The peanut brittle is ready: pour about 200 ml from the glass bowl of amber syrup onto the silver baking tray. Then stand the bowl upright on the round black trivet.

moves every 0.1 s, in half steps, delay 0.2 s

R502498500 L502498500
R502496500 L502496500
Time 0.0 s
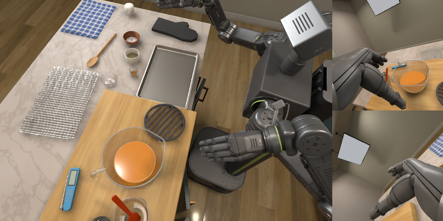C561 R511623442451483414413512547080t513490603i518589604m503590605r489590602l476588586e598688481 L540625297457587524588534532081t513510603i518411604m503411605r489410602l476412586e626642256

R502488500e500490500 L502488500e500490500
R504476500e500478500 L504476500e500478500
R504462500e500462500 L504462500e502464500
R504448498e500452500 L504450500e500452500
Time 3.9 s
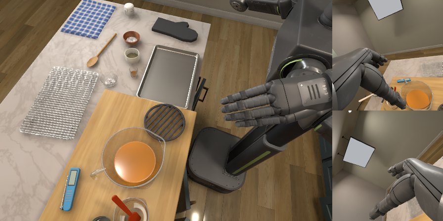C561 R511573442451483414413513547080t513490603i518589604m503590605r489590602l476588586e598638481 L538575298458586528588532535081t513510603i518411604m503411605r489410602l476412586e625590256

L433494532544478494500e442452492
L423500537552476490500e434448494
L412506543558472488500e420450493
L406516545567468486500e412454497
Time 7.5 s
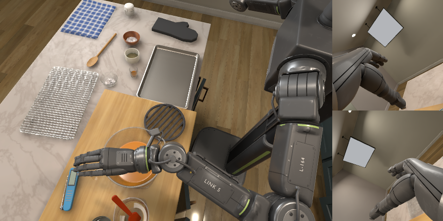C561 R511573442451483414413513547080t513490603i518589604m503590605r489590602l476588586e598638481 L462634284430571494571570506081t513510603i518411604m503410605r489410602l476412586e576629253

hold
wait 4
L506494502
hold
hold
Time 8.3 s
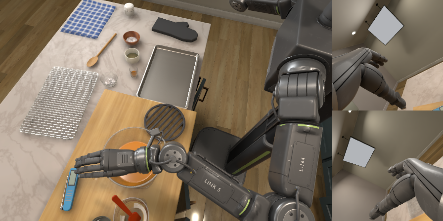C561 R511573442451483414413513547080t513490603i518589604m503590605r489590602l476588586e598638481 L462634284431572493572569507081t513510603i518411604m503410605r489410602l476412586e576629253

hold
hold
L494512496
L484528491
L469550485
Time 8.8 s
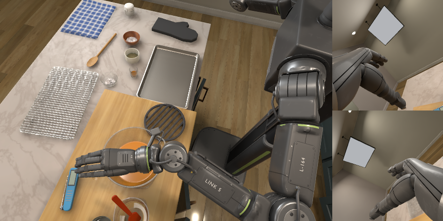C561 R511573442451483414413513547080t513490603i518589604m503590605r489590602l476588586e598638481 L462634284431572493572569507081t513510603i518411604m503410605r489410602l476412586e576629253

L457568480
L449578476
L447584474
L455588478
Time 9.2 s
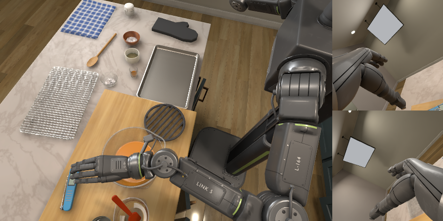C561 R511573442451483414413513547080t513490603i518589604m503590605r489590602l476588586e598638481 L455644281431572493572569507081t513510603i518411604m503410605r489410602l476412586e572631255

L465592485
L478596495
L486598506
L487584518
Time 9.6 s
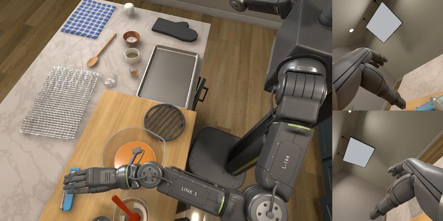C561 R510573442451483414413513547080t513490603i518589604m503590605r489590602l476588586e598638481 L448658278431572493572569507081t513510603i518411604m503410605r489410602l476412586e568637259

L483566529
L481538533
L481518533
L483504533500504500500
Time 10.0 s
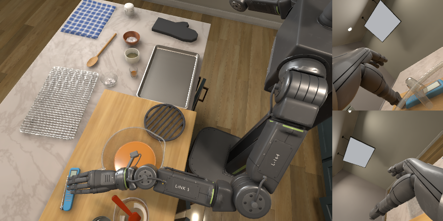C561 R511573442451483414413513547080t513490603i518589604m503590605r489590602l476588586e598638481 L445672280431572493572569507081t513510603i518411604m503410605r489410602l476412586e566649267

L483500537500506500500
L480498549500510500500
L476498565500512500500
L477496577500514500500t503500500
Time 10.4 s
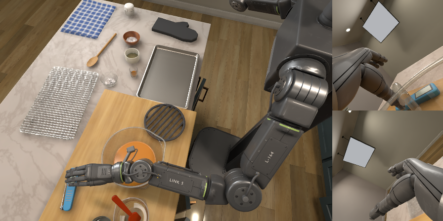C561 R511573442451483414413513547080t513490603i518589604m503590605r489590602l476588586e598638481 L442673286431572495572569505081t511511603i518411604m503410605r489410602l476412586e562652272

L481496583500514500500
L489496586500516500500t504500500
L495496586500516502500t505501500
L501496584500514502500
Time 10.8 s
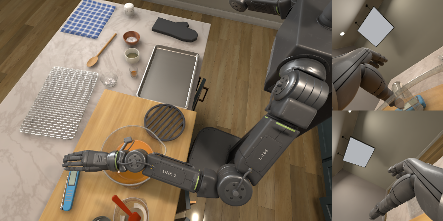C561 R510574442451483414413513547080t513490603i518589604m503590605r489590602l476588586e598638481 L438673298431572500572569499081t510509603i518411604m503410605r489410602l476412586e557652275

L507498584502514500500t505502500e483506519
L515498583502514500500e487504516
L523498581500514500500
L533496577500514500500
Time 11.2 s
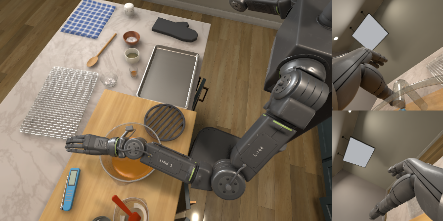C561 R511573442451483414413513547080t513490603i518589604m503590605r489590602l476588586e598638481 L437673312431572506572569493081t512510603i518411604m503410605r489410602l476412586e554654279

L543498574500512500500t503502499
L558498564500512500500
L568498554500512500500
L576498545502512502500t502505498
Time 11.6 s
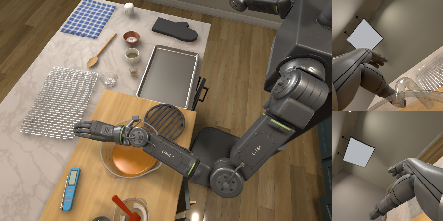C561 R510574442451483414413513547080t513490603i518589604m503590605r489590602l476588586e598638481 L443673326432572512571569487081t515508604i518411604m503410605r489410602l476412586e555655280

L581498539502514502500t500506498
L583498533502514502500t499507498
L581498527500512502500t498508497
L571500518500510502500t498508497e539502479
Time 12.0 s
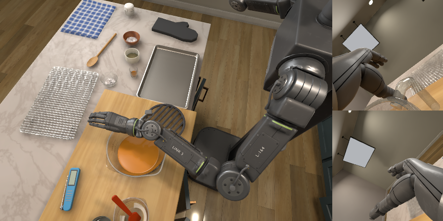C561 R511574443451483414413513547080t513490603i518589604m503590605r489590602l476588586e598638481 L455673334432572517569570482081t517507604i518411604m503410605r489410602l476412586e562657277

R504498498 L558500510500508502500t498508497
L538500503500506502500t497507497
hold
Lt497506497
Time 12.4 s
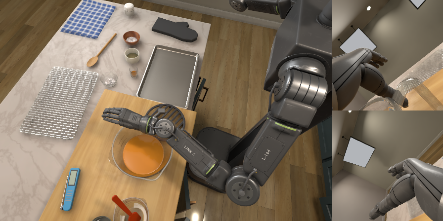C561 R511574443451483414413513547080t513490603i518589604m503590605r489590602l476588586e598638481 L464673337433571520568570479081t517510603i518411604m503410605r489410602l476412586e567657275

Lt497504498
Lt497502499
Lt499501500
L508498496t498500500
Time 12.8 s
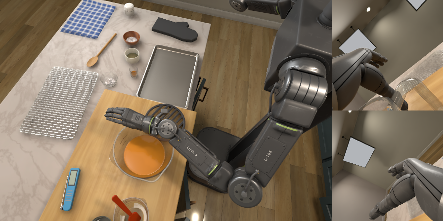C561 R511574442451483414413513547080t513490603i518589604m503590605r489590602l476588586e598638481 L466673337433571521568571479081t514515601i518411604m503410605r489410602l476412586e568657274

L522498499502504502500t499499500
L544498500502506502500
L566498502502510504500t499500500
L582498503502510504500t499501499
L590498503502512506500
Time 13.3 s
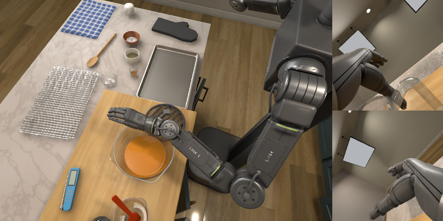C561 R510574443451483414413513547080t513490603i518589604m503590605r489590602l476588586e598638481 L469673338433570523567571478081t515510603i518411604m503410605r489410602l476412586e571658273

L592498501502512506500t498505497
L590498499502512504500t498507497
L590498493502510504500e579494485
L589498487502510504500
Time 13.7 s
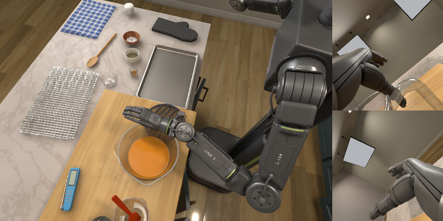C561 R511573443451483414413513547080t513490603i518589604m503590605r489590602l476588586e598638481 L483672339432568528563573474081t515509603i518411604m503410605r489410602l476412586e582659271

L589500479502510504500t498504498
L587500471502510504500t498503498
L583500463502508504500
L580500455502508504500
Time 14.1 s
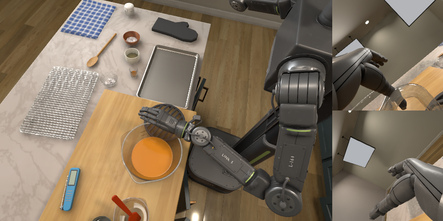C561 R511574443451483414413513547080t513490603i518589604m503590605r489590602l476588586e598638481 L497672338433566532560575471081t515511602i518411604m503410605r489410602l476412586e596657268

L576500447500508504500t498502499
L570500440500508502500t497503499
L564500434500506502500
L557500428500506502500
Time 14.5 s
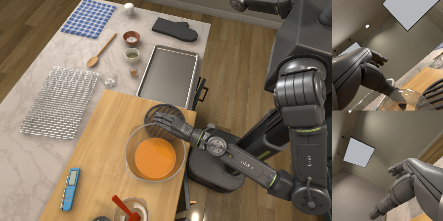C561 R511573443451483414413513547080t513490603i518589604m503590605r489590602l476588586e598638481 L510672331433565536557576470081t515511602i518411604m503410605r489410602l476412586e614654269

L549500422t496502498
L541500417500504500500
L531500413
L521500411500502500500t495500500e530480507
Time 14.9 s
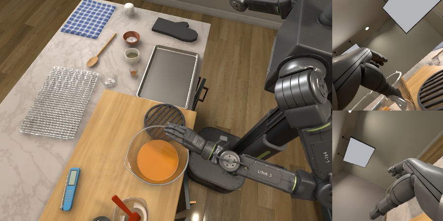C561 R511573443451483414413513547080t513490603i518589604m503590605r489590602l476588586e598638481 L520672318434564538556577468081t515513601i518411604m503410605r489410602l476412586e630647272

L509500408
L499500408t495500500
L491500416
L486500429t494499500
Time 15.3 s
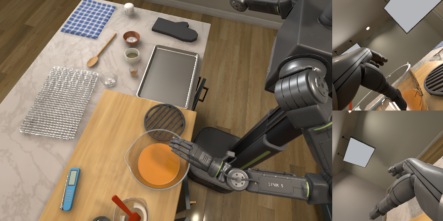C561 R511573443451483414413513547080t513490603i518589604m503590605r489590602l476588586e598638481 L523672306434564539556577467081t514513601i518411604m503410605r489410602l476412586e634644273

L494488452
L507466476
L520444493e524476503
L526430495t497498500e532478511
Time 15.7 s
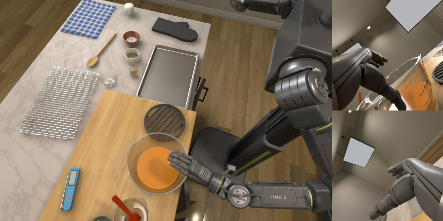C561 R511573442451483414413513547080t513490603i518589604m503590605r489590602l476588586e598638481 L521671296434564539556576468081t512515600i518411604m503410605r489410602l476412586e633643271

L524432491t498499500e529488517
L518444487t501499502e519496515
L512462486t504498503e512502512
L506480490
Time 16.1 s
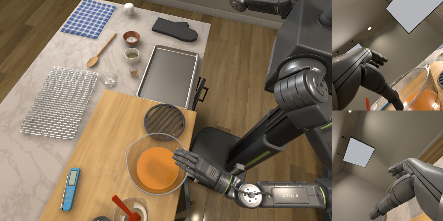C561 R511573443451483414413513547080t513490603i518589604m503590605r489590602l476588586e598638481 L525659294434565539556576467081t509513601i518411604m503410605r489410602l476412586e638639272

Lt503499501
hold
hold
hold
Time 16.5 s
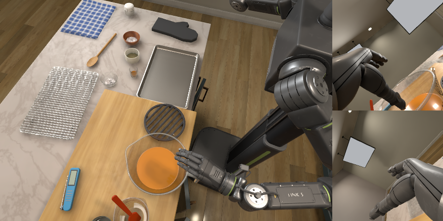C561 R511573442451483414413513547080t513490603i518589604m503590605r489590602l476588586e598638481 L525657293434565539556576467081t512511603i518411604m503410605r489410602l476412586e639639273

hold
hold
L502500498
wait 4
Lt515493502i501494498m500497500
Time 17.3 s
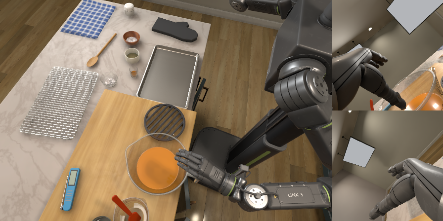C561 R511573442451483414413513547080t513490603i518589604m503590605r489590602l476588586e598638481 L525657293434564539555576467081t513511603i518411604m503410605r489410602l476412586e639639273

Lt540467498i502483491m500486497r499494498l499499499
Lt550441483i503476485m500473490r498483492l497495497
Lt534424466i504474479m500472488r497478488l493490492
Lt500428460m500475484r497477484l492487488
Lt483453472m500487490r498487490l493487487
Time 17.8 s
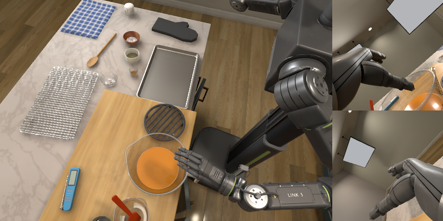C561 R511573442451483414413513547080t513490603i518589604m503590605r489590602l476588586e598638481 L525657293434564539555576467075t549485602i519398598m503397603r489404600l476412586e639639273

Lt483478488i501497497r498491492l496495494
Lt492495499i500506504m500502501r499496496l498498497
Lt500501501i498524511m501517510r500506504l500502502
Lt501503502i497541507m501538512r502527512l502514508
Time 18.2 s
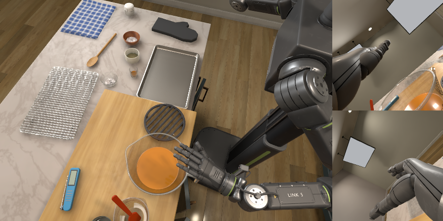C561 R511573442451483414413513547080t513490603i518589604m503590605r489590602l476588586e598638481 L525657293434564539555576467025t551415564i522382585m503374588r486382585l468398574e639639273

Lt504504503i498542498m501547504r503542508l505531508
Lt504504502m500539495r503541500l505538501
Lr502526495l503528496
Li500503498r501512497
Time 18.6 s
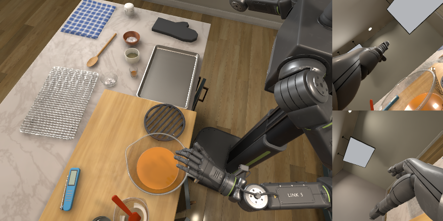C561 R511573442451483414413513547080t513490603i518589604m503590605r489590602l476588586e598638481 L525657293434564539556576467000t551417566i520421594m504409600r487405595l470413583e639639273

Lr500507498l501504498
L502500500l501502498
L502504496506496502500
L504508494514492502500e507532532
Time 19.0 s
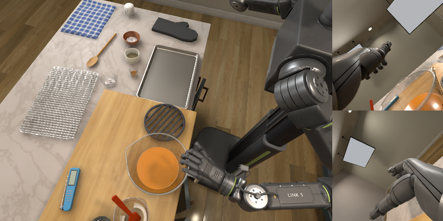C561 R511573442451483414413513547080t513490603i518589604m503590605r489590602l476588586e598638481 L525657293434564539555576467000t554420567i520432588m504429593r489432590l473441578e639639273

L506514490524484505500
L508518488532478507500
L508520486538474507500
L508520486540474507500
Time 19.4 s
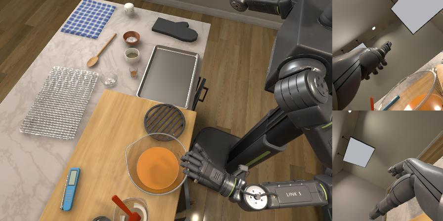C561 R511573442451483414413513547080t513490603i518589604m503590605r489590602l476588586e598638481 L526658292432561540556579474000t554420567i520432588m504429593r489434589l474442577e640643277

L508520486540474507500
L509520484540474507500
L511520482540472507500
L511518484540472507500e506530566
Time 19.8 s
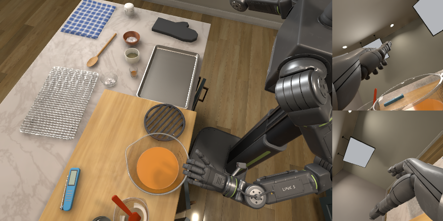C561 R511573443451483414413513547080t513490603i518589604m503590605r489590602l476588586e598638481 L526661290423549542554584501000t554420567i520432588m504429593r489434589l474442577e642652290

L511518484540472507500e506522558
L511518484538474509500e504518552
L509518482538474509500e500518554
L509518484540474507500e498518556
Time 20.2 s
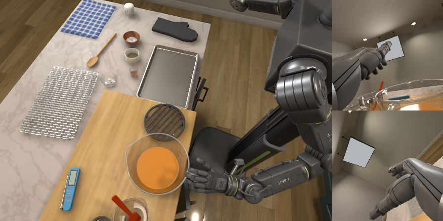C561 R511574443451483414413513547080t513490603i518589604m503590605r489590602l476588586e598638481 L527664287415536539548583528000t554420567i520432588m504429593r489434589l474442577e643658301

L509520484540474507500e496518558
L508516488534476505500e496514548
L506510492522484505500e504500512
Le511484470
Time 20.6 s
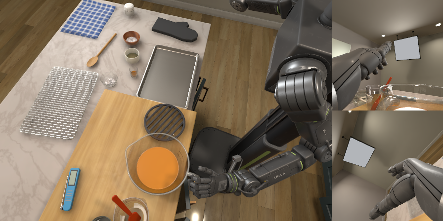C561 R511573443451483414413513547080t513490603i518589604m503590605r489590602l476588586e598638481 L528667284408524532538576553000t554420567i520432588m504429593r489434589l474442577e643661310

Le516470439
Le515462422
Le511456414
Le505452408
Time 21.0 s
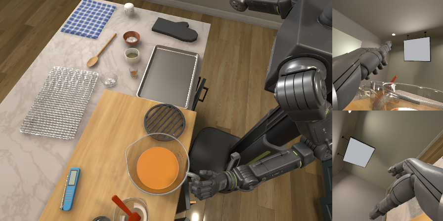C561 R511574443451483414413513547080t513490603i518589604m503590605r489590602l476588586e598638481 L529668283406519528533571562000t554420567i520432588m504429593r489434589l474442577e644660309

Le497446402
Le488440394
Le474432385
L502504496504496500500e469442401
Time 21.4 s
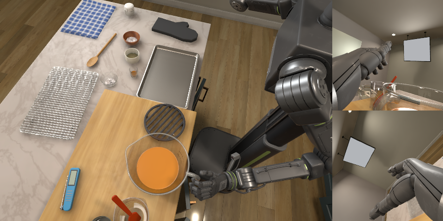C561 R511573443451483414413513547080t513490603i518589604m503590605r489590602l476588586e598638481 L529668283406519528533571562000t554420567i520432588m504429593r489435589l474442577e645652294

L504512490518488503500e481482459
L506518486532478505500e496520514
L506520488540472507500e503540542
L506522490542472507500
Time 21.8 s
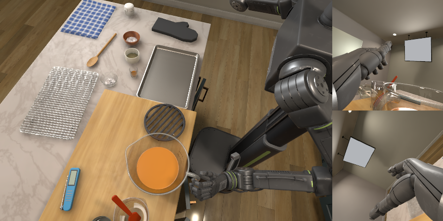C561 R511573442451483414413513547080t513490603i518589604m503590605r489590602l476588586e598638481 L529668283405518526531570565000t554420567i520432588m504429593r489435589l474442577e641643279

L506522490540472507500
L504524488540474507500
L504526488540472507500
L502528490540474509500e491536542
